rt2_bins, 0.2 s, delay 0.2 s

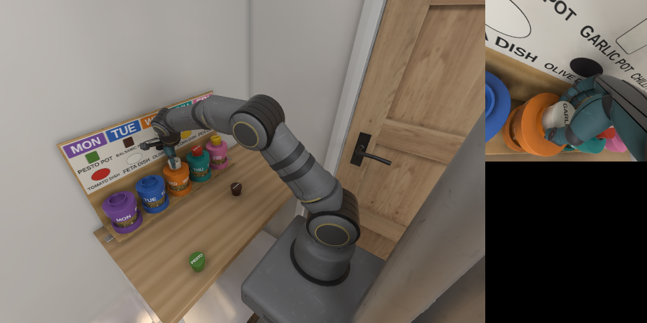R 619 34 1026, -7 2 -100, 86 -50 -7, 40, tips 13 12 104, 21 62 105, 4 65 104. Base. Camera 2 372 1486, 53 -62 -58, -77 -64 -2

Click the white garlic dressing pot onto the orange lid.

0 112 116 133 127 127 118 49 128 128 128 127 131 128 128 128 128 128 128 128
